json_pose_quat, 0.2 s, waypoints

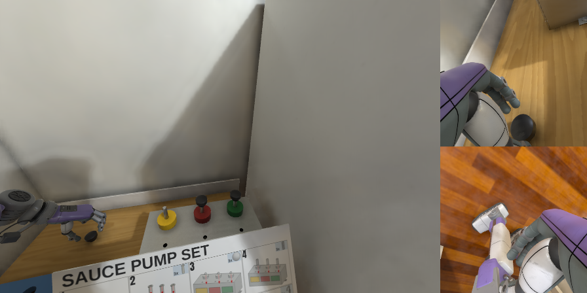R -29 -214 472, 75 43 -51, -60 12 -79, 30, tips 15 25 124, 21 69 125, 4 69 126, -12 70 122. L 417 544 818, 0 0 -100, -80 61 0, 47, tips 15 -16 124, 24 -78 125, 6 -78 125, -10 -40 66. Base. Camera 181 18 1330, 88 17 -45, 20 -98 0
{"right": {"position": [-0.029, -0.214, 0.472], "rotation": [0.473, -0.646, 0.579, -0.153], "gripper": 0.030, "thumb": [0.015, 0.025, 0.124], "index": [0.021, 0.069, 0.125], "middle": [0.004, 0.069, 0.126], "ring": [-0.012, 0.070, 0.122]}, "left": {"position": [0.417, 0.544, 0.818], "rotation": [0.000, -0.444, 0.896, 0.001], "gripper": 0.047, "thumb": [0.015, -0.016, 0.124], "index": [0.024, -0.078, 0.125], "middle": [0.006, -0.078, 0.125], "ring": [-0.010, -0.040, 0.066]}, "base": [0.000, 0.000, 0.000]}

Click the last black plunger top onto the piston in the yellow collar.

{"right": {"position": [-0.029, -0.215, 0.472]}, "left": {"position": [0.417, 0.544, 0.806], "rotation": [0.001, -0.445, 0.896, 0.001], "gripper": 0.048, "index": [0.024, -0.077, 0.125]}}
